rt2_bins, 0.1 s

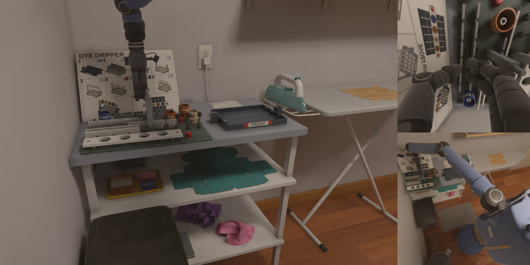R 443 -1121 112, 0 3 -100, 14 99 3, 6, tips 0 -15 176, 15 14 178, -15 14 178. Base. Camera 619 -34 402, -34 -86 -39, -93 37 0

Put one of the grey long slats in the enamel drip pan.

0 128 127 120 128 128 128 239 128 128 128 128 128 128 128 128 128 128 128 128
